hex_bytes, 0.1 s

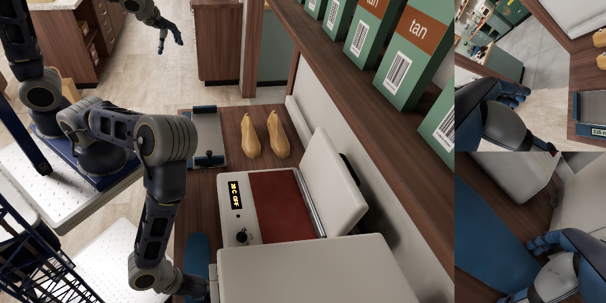R -81 836 266, 1 100 0, 100 -1 -4, 74, tips 12 -4 104, 20 81 105, 5 83 105, -8 34 55. L -201 436 969, 0 100 0, -62 0 -78, 81, tips 13 10 103, 18 -89 104, 3 -89 105, -11 -90 102. Camera 1747, 1 71 71, 100 -1 0

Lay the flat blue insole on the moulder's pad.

8008008008008008003C98008217FD8007E27FF8007EA803800800800800800800800800800000800800800800800800800800800800800800
